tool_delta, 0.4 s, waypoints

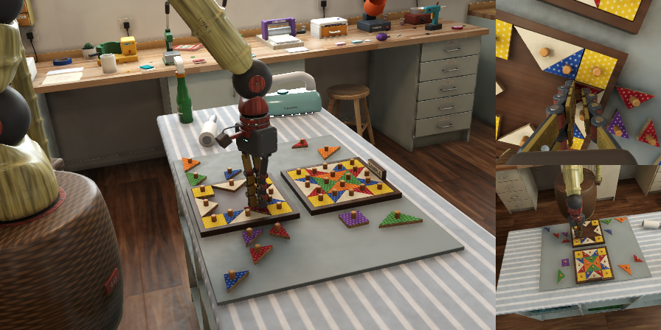R -11 547 1003, -1 100 -1, 57 0 -82, 9. Base. Camera 597, -3 42 91, 100 7 0

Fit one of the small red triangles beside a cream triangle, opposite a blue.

R500506504500500500514
